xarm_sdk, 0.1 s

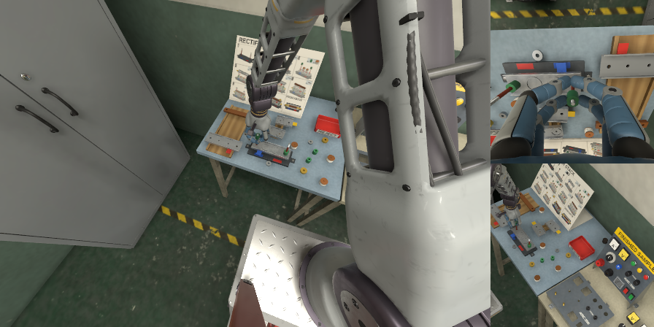R 624 303 920, 0 0 -100, 5 100 0, 0, tips 18 -8 143, 18 5 142, -18 16 146, -18 -15 146. Camera 187 210 1502, 46 15 -88, 31 -95 0
arm.set_servo_cartesian([624.1, 302.7, 920.0, -180.0, 0.1, 176.9])
arm.set_gripper_position(0)
arm.move_thumb(18.3, -7.7, 143.4)
arm.move_index(18.4, 4.6, 142.3)
arm.move_middle(-18.4, 16.0, 145.8)
arm.move_ring(-18.4, -15.2, 145.8)

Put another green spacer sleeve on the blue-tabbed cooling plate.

arm.set_servo_cartesian([624.1, 302.7, 904.0, -179.9, 0.1, 176.9])
arm.set_gripper_position(31)
arm.move_thumb(18.3, -11.7, 145.3)
arm.move_index(18.4, 10.6, 145.3)
arm.move_middle(-18.4, 13.0, 144.8)
arm.move_ring(-18.4, -11.2, 144.8)
